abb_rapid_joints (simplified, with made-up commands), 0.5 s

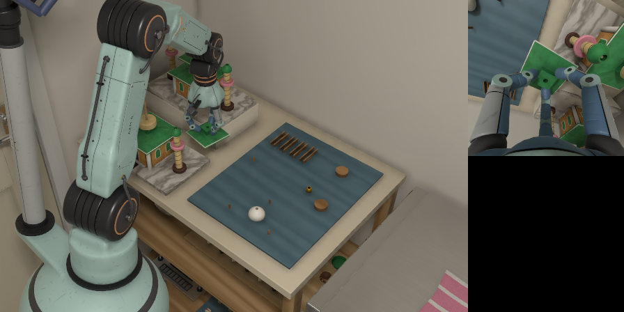R joints -20 12 112 -4 48 -63, 398 140 162, 0 -1 -100, 9 100 -1, 31, tips 0 -23 147, 22 12 146, -20 11 147. Torso joints 279. Base. Camera -419 -787 1180, 52 53 -67, 71 -70 0
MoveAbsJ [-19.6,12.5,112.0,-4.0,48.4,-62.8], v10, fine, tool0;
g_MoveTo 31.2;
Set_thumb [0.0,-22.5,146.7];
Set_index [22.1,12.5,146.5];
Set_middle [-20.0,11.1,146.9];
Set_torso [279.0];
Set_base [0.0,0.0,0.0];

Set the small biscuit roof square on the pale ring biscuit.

MoveAbsJ [-31.7,11.2,102.3,-4.5,60.0,-56.6], v300, fine, tool0;
g_MoveTo 16.4;
Set_thumb [0.0,-18.3,145.3];
Set_index [15.4,9.2,144.2];
Set_middle [-13.5,7.7,144.6];
Set_base [0.1,0.0,0.0];
